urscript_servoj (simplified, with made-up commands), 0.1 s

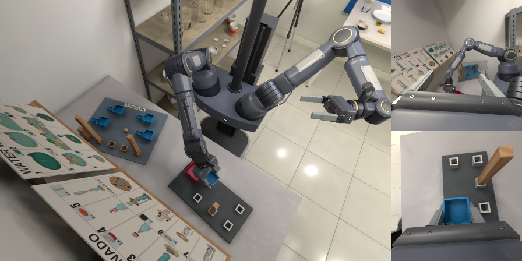R joints -25 64 9 73 -4 36 128, 521 180 104, 6 49 -87, 99 -13 0, 52. L joints -19 -32 -60 102 42 102 58, 233 350 474, 44 -89 -7, -84 -39 -39, 110. Torso joints 511. Base. Camera 823 249 1021, -45 -26 -86, -56 83 4
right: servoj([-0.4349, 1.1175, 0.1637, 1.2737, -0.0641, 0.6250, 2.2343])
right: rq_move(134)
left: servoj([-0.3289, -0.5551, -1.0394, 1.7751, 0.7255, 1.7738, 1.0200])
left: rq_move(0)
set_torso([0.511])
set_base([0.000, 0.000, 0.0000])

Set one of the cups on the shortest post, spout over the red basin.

right: servoj([-0.4318, 1.1366, 0.1602, 1.2670, -0.0654, 0.6231, 2.2259])
right: rq_move(157)
set_base([0.000, 0.000, 0.0001])
